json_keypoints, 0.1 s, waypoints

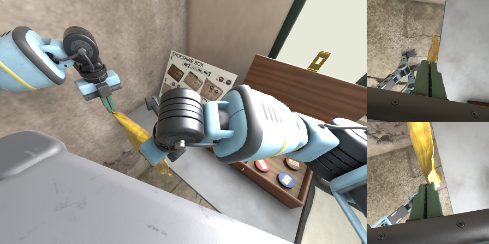R 308 153 212, 10 36 -93, 92 -39 -5, 2. L 402 393 217, -6 2 -100, 88 -48 -6, 2. Base. Head 20 50. Camera 158 27 562, 60 22 -77, 34 -94 0
{"right": {"points": [295.7, 109.6, 323.7, 297.6, 157.2, 213.0, 317.8, 148.7, 211.9]}, "left": {"points": [408.6, 390.8, 337.2, 411.4, 387.7, 216.7, 392.2, 398.2, 218.0]}, "base": [0.0, 0.0, 0.000], "head": [0.349, 0.873]}

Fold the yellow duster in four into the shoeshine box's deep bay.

{"right": {"points": [314.2, 100.5, 292.0, 321.3, 145.3, 180.5, 339.8, 137.7, 180.4]}, "left": {"points": [427.7, 378.9, 305.2, 432.1, 375.6, 184.9, 414.6, 385.2, 185.6]}, "base": [-0.1, 0.0, 0.000], "head": [0.359, 0.873]}
